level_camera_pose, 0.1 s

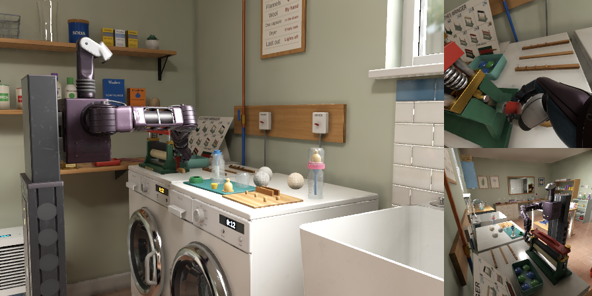R -209 229 1941, -57 58 58, 82 35 46, 18, tips 13 24 104, 20 54 105, 5 54 105, -9 36 47, -18 36 43. Base. Camera 1157, 0 9 100, 100 0 0
R448557735443558558582535546018t500500500i500500500m500500500r500500500l500500500 B500500500

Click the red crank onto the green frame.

R448557735443557558582535546003t504528488i498483494m499486494r500499500
